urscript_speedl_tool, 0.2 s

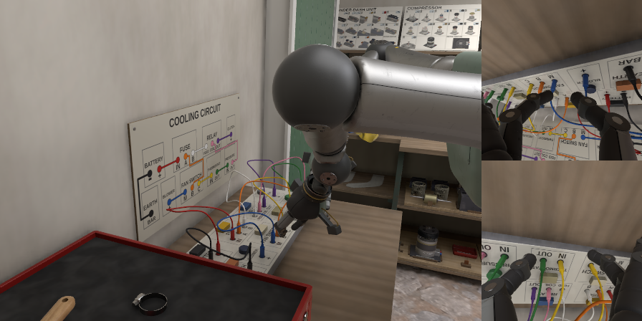R 224 441 1062, -14 99 -9, -11 -10 -99, 71, tips 0 -45 145, 23 100 132, 0 44 147, -23 103 129. L 121 429 839, -26 83 49, -81 9 -58, 23, tips 0 22 145, 23 -103 129, 0 -19 147, -23 -100 131. Base. Camera 544, 0 29 96, 100 -1 0

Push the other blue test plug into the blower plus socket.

speedl(in_tool([-0.002, 0.001, 0.007, 0.00, 0.00, 0.00]), a=5) # right
rq_move(111) # right
set_thumb([0.000, 0.000, 0.000]) # right
set_index([0.000, 0.000, 0.000]) # right
set_middle([0.000, 0.000, 0.000]) # right
set_ring([0.000, 0.000, 0.000]) # right
speedl(in_tool([0.001, 0.001, -0.001, 0.00, 0.00, 0.00]), a=5) # left
rq_move(207) # left
set_thumb([0.000, 0.000, 0.000]) # left
set_index([0.000, 0.000, 0.000]) # left
set_middle([0.000, 0.000, 0.000]) # left
set_ring([0.000, 0.000, 0.000]) # left
set_base([0.000, 0.000, 0.00])
